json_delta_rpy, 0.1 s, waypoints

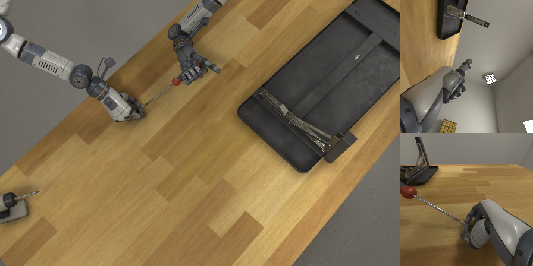R 444 104 9, -18 56 -81, 92 38 6, 0, tips 17 37 106, 19 52 108, 7 45 65, -10 42 57, -21 41 53. L 402 282 172, 68 -15 71, -64 -60 49, 0, tips 66 -95 80, 22 -36 65, 5 -33 66, -12 -32 67, -28 -38 70. Camera 956 315 1205, -33 -2 -94, 4 100 -3

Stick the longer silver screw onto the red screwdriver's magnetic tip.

{"right": {"position": {"x": -0.1, "y": -0.2, "z": 0.0}, "rotation": {"roll": -0.7, "pitch": 0.0, "yaw": 0.0}, "thumb": {"thumb_x": 0.2, "thumb_y": 3.2, "thumb_z": -1.3}, "index": {"index_x": 0.8, "index_y": -4.3, "index_z": -2.8}, "middle": {"middle_x": 0.0, "middle_y": 0.1, "middle_z": 0.0}, "ring": {"ring_x": -0.2, "ring_y": -0.7, "ring_z": 0.3}, "little": {"little_x": 0.6, "little_y": -0.8, "little_z": 0.9}}, "left": {"position": {"x": 0.5, "y": -2.9, "z": -1.1}, "rotation": {"roll": -0.4, "pitch": 0.1, "yaw": 0.0}, "thumb": {"thumb_x": -1.6, "thumb_y": -0.7, "thumb_z": 0.3}, "index": {"index_x": 0.2, "index_y": -3.1, "index_z": -5.7}, "middle": {"middle_x": 0.4, "middle_y": -4.0, "middle_z": -6.0}, "ring": {"ring_x": 0.8, "ring_y": -1.4, "ring_z": -4.5}, "little": {"little_x": 0.0, "little_y": -0.1, "little_z": -1.7}}}
